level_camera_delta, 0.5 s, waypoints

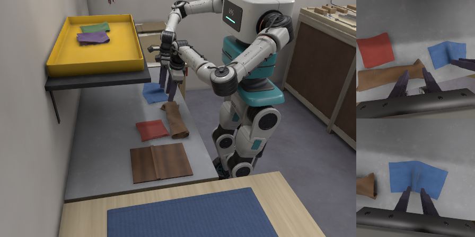R -80 706 1376, -13 99 -3, -20 1 98, 34. L -32 658 1167, -18 97 17, -20 -21 96, 46. Base. Camera 756, 1 56 83, 100 -1 0

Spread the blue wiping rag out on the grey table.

R483474559484546480503 L484506533 B500500500
